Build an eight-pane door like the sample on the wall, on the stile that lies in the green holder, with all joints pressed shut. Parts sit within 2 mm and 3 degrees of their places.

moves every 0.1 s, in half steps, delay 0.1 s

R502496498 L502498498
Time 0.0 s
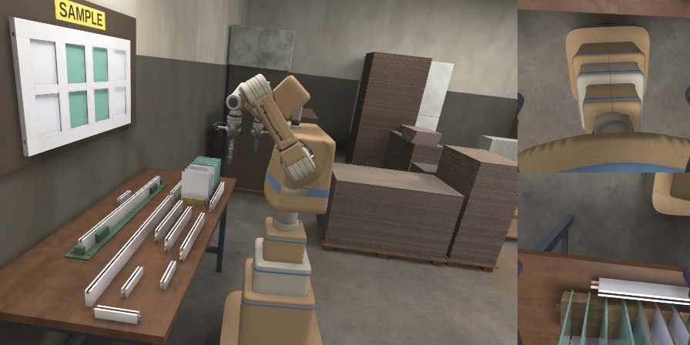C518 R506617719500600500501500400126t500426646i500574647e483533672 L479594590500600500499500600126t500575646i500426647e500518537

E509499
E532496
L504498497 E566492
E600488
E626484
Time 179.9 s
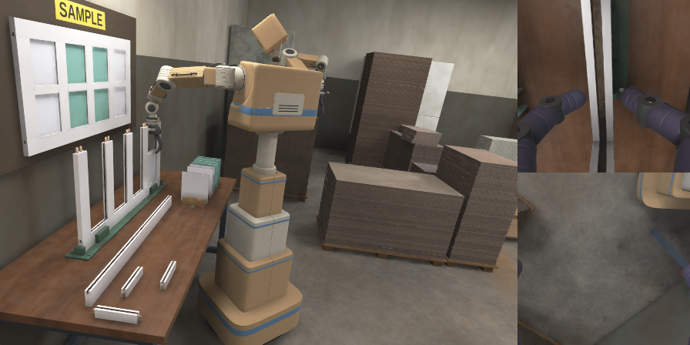C518 R594556776500600500420500440126t500426646i500574647e543480770 L365622687503600498400503508028t500522645i500478647e393523653

L504408498
L504404498
L504404498
L504404498
L504400498
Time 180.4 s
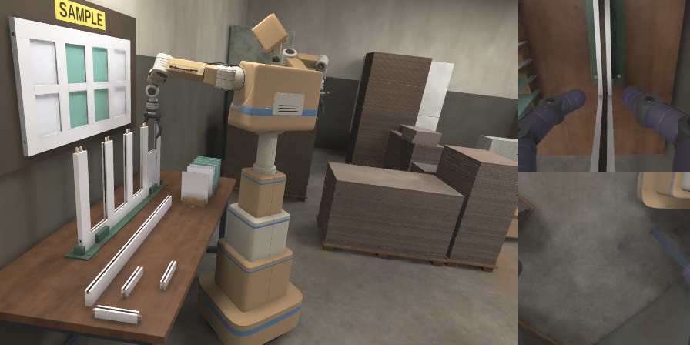C518 R594556776500600500420500440126t500426646i500574647e543480770 L365599687502600498400502508028t500522646i500478647e391509647

L504400498
L506408497500502498500e513442507
L510420499500504498500t500495500i500504500e517440509
L522448498500510500500t500494500i500505500e510460501
L540486496498520500500t500494500i500505500e503484492
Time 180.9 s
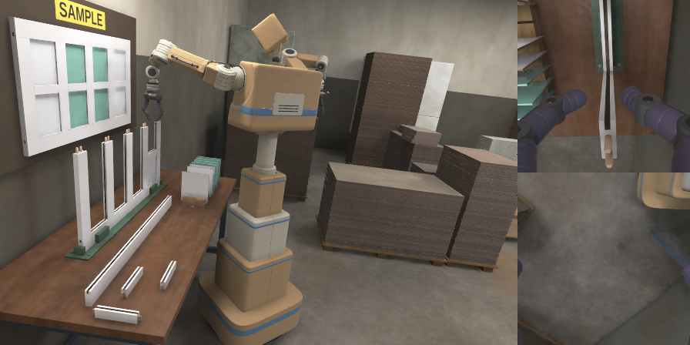C518 R594556776500600500420500440126t500426646i500574647e543480770 L366577687503600499401503510024t500520646i500479647e393495644

L560526495498532500500i500505500
L578556495500542500500t500493498i500509497
L596570496502550498500t500499500i500502500
L606572497502556498500
L610564498502560498500i500498501
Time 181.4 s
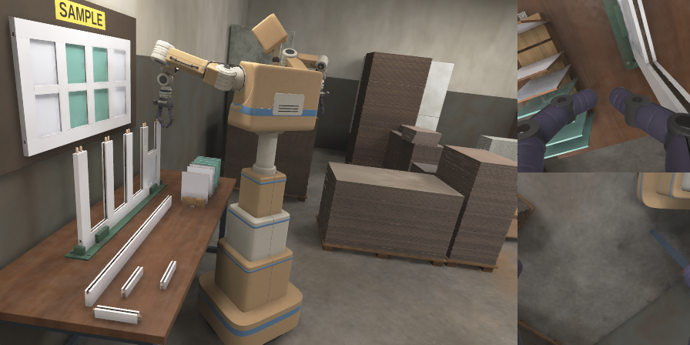C518 R594556776500600500420500440126t500426646i500574647e543480770 L384588686502600497410503543010t500513646i500487646e391496639

L608556500502558498500
L593542502502550498500
L576534501500542498500
L574534501500544500500e508512545
L582540501502550500500e511518551
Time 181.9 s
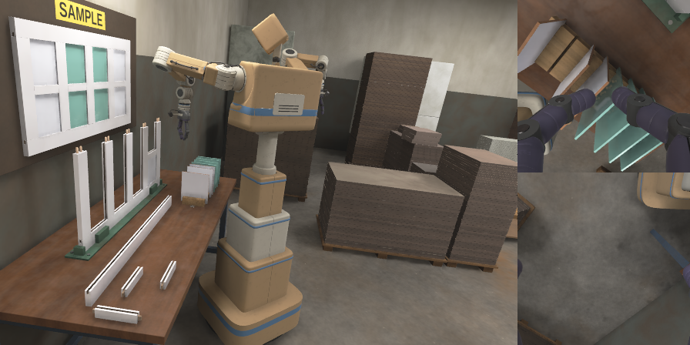C518 R594556776500600500420500440126t500426646i500574647e543480770 L408601687501600497438503579012t500515646i500486646e391502645

L593550502502558498500e518530565
L593558504502564498500
L583566507502564500500
L567568510502562500500e525570554
L547554508502548500500
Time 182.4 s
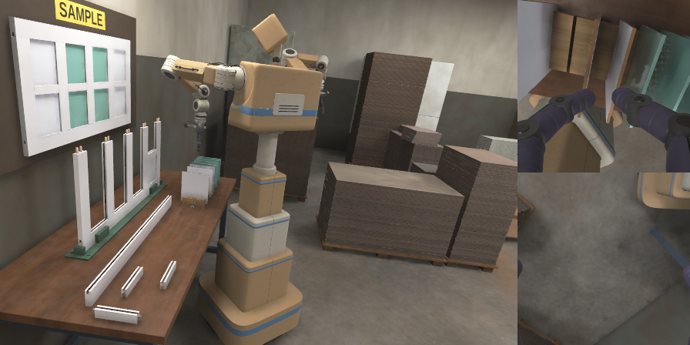C518 R594556776500600500420500440126t500426646i500574647e543480770 L430616689500600497487503599013t500515646i500486646e396510662

L530536503502532498500
L514518499502516500500
hold
L502498498
hold
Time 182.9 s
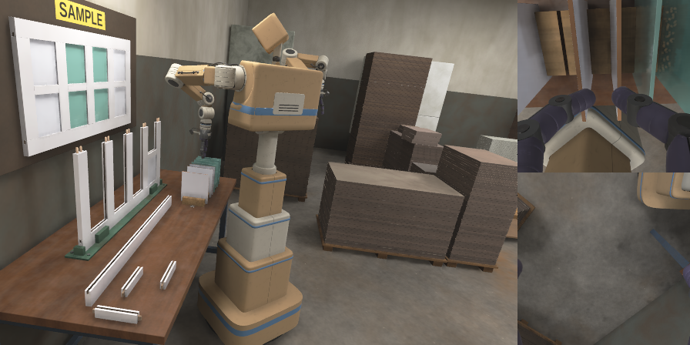C518 R594556776500600500420500440126t500426646i500574647e543480770 L435623690500600498508502600013t500515646i500486646e400520668

hold
hold
L498498498
L496498498
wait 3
L502506504
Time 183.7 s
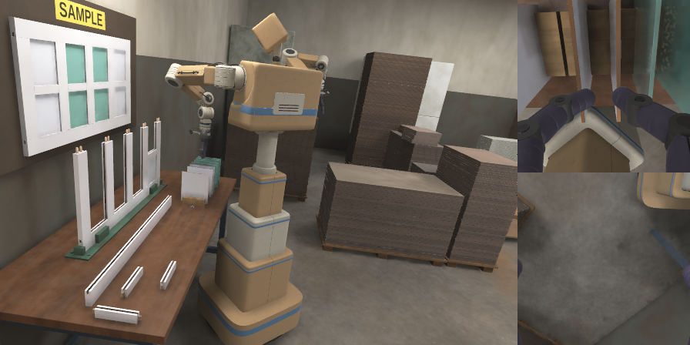C518 R594556776500600500420500440126t500426646i500574647e543480770 L435623690500600498508502600013t500515646i500486646e400519668

L503518510
L503538516
L504556518498500500500
L503558512
L502550504
